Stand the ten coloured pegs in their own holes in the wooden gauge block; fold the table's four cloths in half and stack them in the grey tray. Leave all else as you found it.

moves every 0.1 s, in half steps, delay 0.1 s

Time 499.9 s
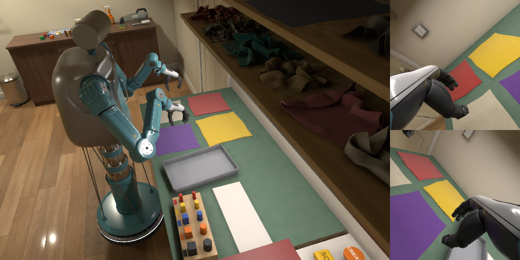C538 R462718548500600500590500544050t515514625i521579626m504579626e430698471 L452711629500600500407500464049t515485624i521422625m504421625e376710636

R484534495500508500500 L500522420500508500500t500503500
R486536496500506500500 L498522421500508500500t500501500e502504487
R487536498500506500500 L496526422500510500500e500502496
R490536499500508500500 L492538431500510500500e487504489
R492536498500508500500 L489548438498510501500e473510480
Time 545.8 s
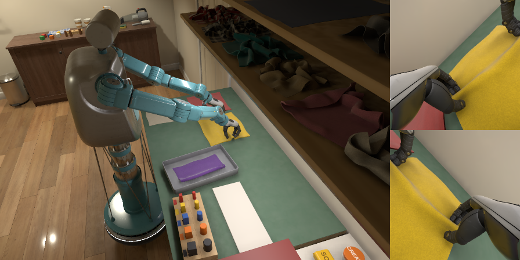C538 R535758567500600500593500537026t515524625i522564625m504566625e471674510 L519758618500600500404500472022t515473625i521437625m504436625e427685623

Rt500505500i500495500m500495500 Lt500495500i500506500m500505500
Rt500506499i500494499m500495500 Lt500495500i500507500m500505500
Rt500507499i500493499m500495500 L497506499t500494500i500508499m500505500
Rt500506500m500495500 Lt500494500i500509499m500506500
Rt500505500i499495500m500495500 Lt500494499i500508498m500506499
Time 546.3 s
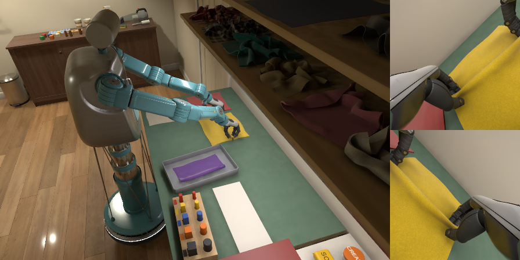C538 R535758567500600500593500537014t515530624i522558625m504559625e471674510 L519758618500600500404500472009t515467625i521444627m504443626e427685623

Rt500506500i499495500m500495500 Lt500493499i500508498m500506499
Rt500507500i500494500m500495500 Lt500494499i500505498m500506499
Rt500507500i500493499m500495500 Lt500497499m500506500
Rt500504499i500493498m500495500 Lt500495499m500502499
Rm500494499 Lt501484495i498510496m500504497
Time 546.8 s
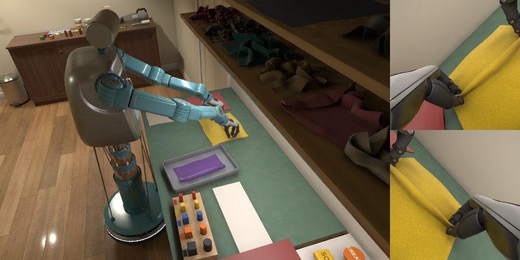C538 R535758567500600500593500537004t515534626i522552626m504553626e471674510 L519758618500600500404500472003t515467626i522449626m504449626e427685623

Rt501512497i499494498m500497498 Lt502474491i498515493m500507495
Rt502522494i498489496m501495497 Lt503468487i497520491m501509495
Rt503531488i498483492m501493495
Rt504533486i498480491m501491495
hold
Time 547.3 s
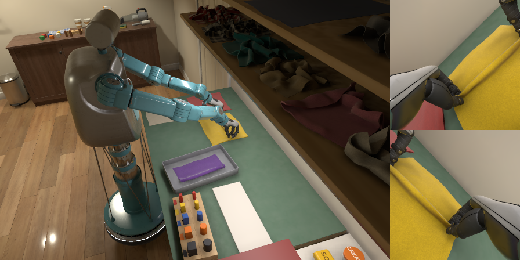C538 R535758567500600500593500537001t514535626i520551626m504551626e471674510 L518758618500600500404500472001t514466625i521450625m505450625e427685623

hold
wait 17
R501502497 L500500500
R501496497 L500494500
R501488497 L500488500
R499480498e510482485 L498480501e495500521
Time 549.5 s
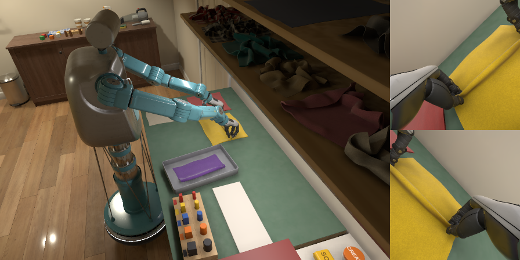C538 R535758567500600500593500537001t515535626i521551626m505551626e471674509 L518757618500600500404500472001t515466625i522450625m506450625e427686624

R499472498e512476484 L498472501
R499468498 L498466501
R499462498 L498462501
R499456498 L498458501
R497454499 L498454501
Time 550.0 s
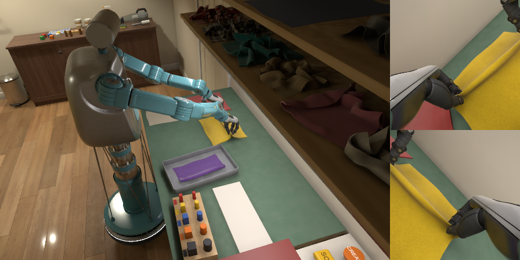C538 R535750566500600500593500537001t515535626i521551626m505551626e474669505 L518750618500600500404500472001t515466625i522450625m506450625e425686629

R497454499 L497454499
R497454499 L498456501
R497454499 L498456501
R496456497e509470484 L497454499
R495456498e509468484 L495454498
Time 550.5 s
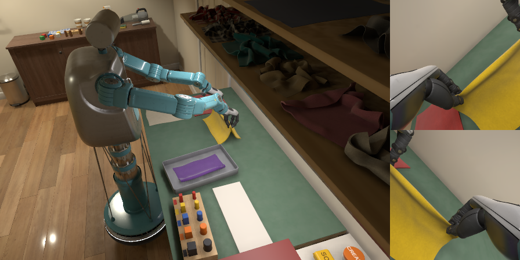C538 R534738566500600500593500537001t515535626i521551626m505551626e476662499 L517738618500600500404500472001t515466625i522450625m506450625e424685634

R489460497 L487458498
R482462496 L482462496
R475462496 L475466496
R471464493 L472466495
R471466493 L470466496e488498525
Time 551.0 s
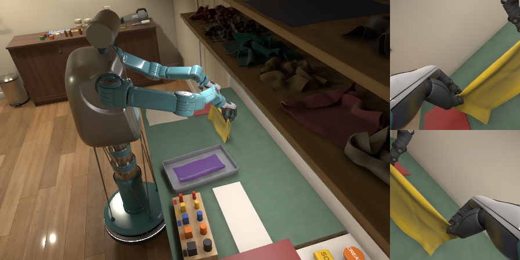C538 R530727566500600500593500537001t515535626i521551626m505551626e478655493 L514727617500600500404500472001t515466625i522450625m506450625e423685639

R471468493 L471466493
R474470494 L475470496
R477474495 L477474495498500501500
R482478496 L480478497
R485482497 L485482497
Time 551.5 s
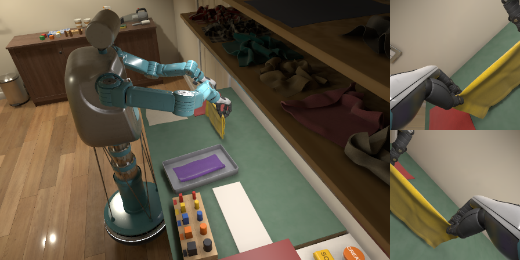C538 R523719564500600500593500537001t515535626i521551626m505551626e478651487 L507719616500600500404500472001t515466625i522450625m506450625e420685644

R489488497 L487488498
R492492498 L492490498
R495496498
R497498499
hold
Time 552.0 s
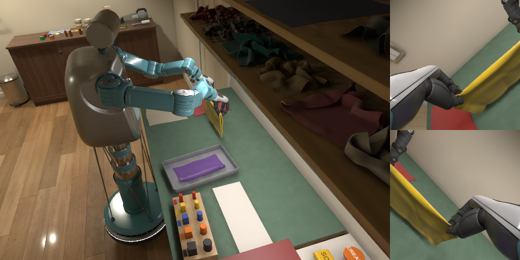C538 R520716563500600500593500537001t515535626i521551626m505551626e478649485 L504716615500600499404500471001t515466625i522450625m506450625e419685645

hold
hold
hold
hold
hold
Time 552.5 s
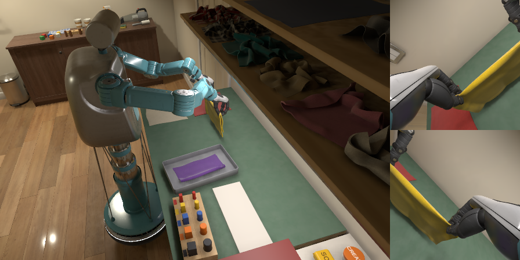C538 R520716563500600500593500537001t515535626i521551626m505551626e478649485 L504716615500600499404500471001t515466625i522450625m506450625e419685645

hold
hold
hold
hold
hold
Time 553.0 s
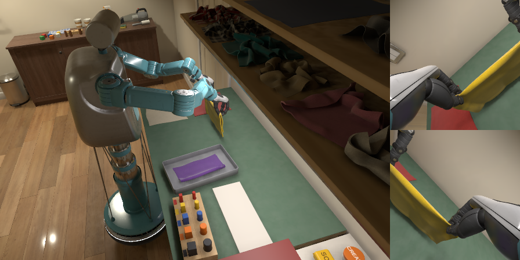C538 R520716563500600500593500537001t515535626i521551626m505551626e478649485 L504716615500600499404500471001t515466625i522450625m506450625e419685645

hold
hold
hold
hold
hold
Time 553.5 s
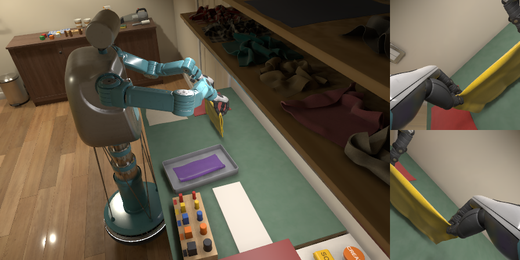C538 R520716563500600500593500537001t515535626i521551626m505551626e478649485 L504716615500600499404500471001t515466625i522450625m506450625e419685645

R495500503500502500500 L500500504500504500500
R489498504500506500500 L500498509500508500500
R481498508500510500500 L503496514500512500500
R476498511500512500500 L504496516500514500500
R470498512500516500500e503496519 L504498520500518500500
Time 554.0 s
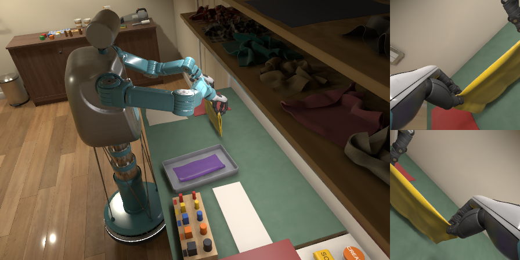C538 R518715564500600500594500533001t515535626i521551626m505551626e478649486 L504715617500600500403500476001t515466625i522450625m506450625e419685646

R465496515499518498500 L506498524500524500500
R462496518499520498500 L507496526500526500500
R461496521500520500500 L507494526500524500500
R461496521500520500500 L507494521500524500500
R460496519500520500500 L507496521500526500500
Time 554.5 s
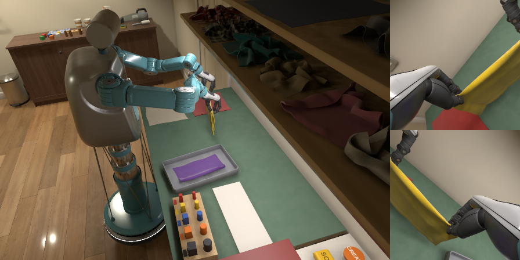C538 R509715569501600500598499518001t514535625i521551626m505552626e479650492 L506714623500600500400500496000t515466625i522450625m506450625e417682652

R461496521498520501500 L506496519499526498500
R461496524498520501500 L506496519499524498500
R462496525500520500500 L506496519500524500500m499508496
R462498523500520500500e497502545 L507496517500524500500
R468498520500518500500 L505496513500522500500
